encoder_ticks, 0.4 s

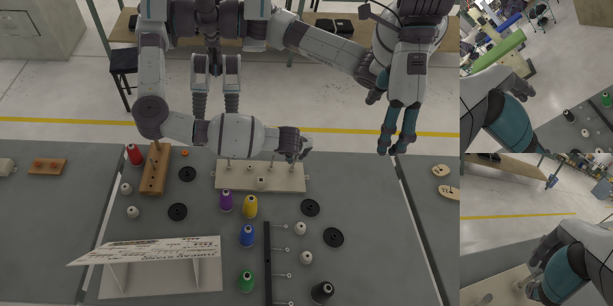R joints 111 -4 -94 84 109 -60 -49, 501 369 882, -1 -1 -100, -64 77 0, 27, tips 22 35 153, 34 82 154, 9 82 154. L joints 118 52 -35 88 66 -111 20, 740 443 1369, 0 0 -100, -100 0 0, 119, tips 21 14 152, 30 -130 154, 6 -130 154. Torso joints 413. Base. Camera 1183 134 1850, -58 -2 -81, -5 100 0
3306,2005,981,3007,3291,1369,1488,27,22,35,153,34,82,154,9,82,154,3389,2645,1649,3049,2795,790,2279,119,21,14,152,30,-130,154,6,-130,154,413,0,0,2048

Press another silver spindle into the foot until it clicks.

3331,1991,1001,3012,3302,1355,1516,27,22,35,153,33,82,154,9,82,154,3389,2645,1650,3048,2795,791,2278,119,21,14,152,30,-130,154,6,-130,154,413,0,0,2048
